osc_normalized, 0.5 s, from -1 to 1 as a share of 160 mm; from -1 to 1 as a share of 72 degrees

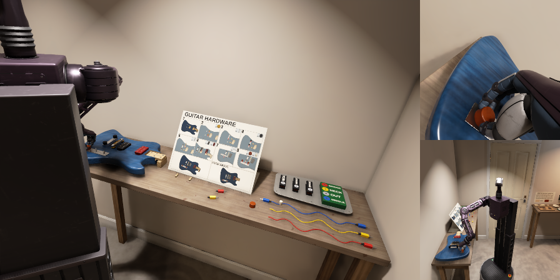R 505 -45 73, 0 0 -100, 76 -65 0, 13, tips 7 26 104, 22 48 104, 10 54 105, -8 36 48, -19 35 43. Base. Camera -667 -206 657, 83 -35 -44, -36 -93 7

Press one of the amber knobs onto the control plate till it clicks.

[-0.007, 0.002, -0.060, 0.000, 0.000, 0.000, 0.99, 0.016, 0.004, -0.002, 0.000, 0.000, 0.000, 0.001, -0.007, -0.006, 0.000, 0.000, 0.000, 0.000, 0.000, 0.000, 0.000, 0.000, 0.000]
